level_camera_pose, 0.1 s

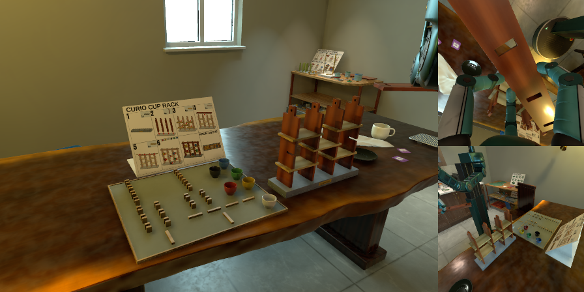R 705 187 975, 0 100 -3, -84 -2 -55, 49, tips 0 -21 147, 50 29 153, -18 10 147. Base. Camera 605, 1 39 92, 100 -2 0
R676547494500600497416498445049t500500500i500500500m500500500 B500500500

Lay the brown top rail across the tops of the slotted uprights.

R675547494500600497417498445034t501511494i451473481m522496489
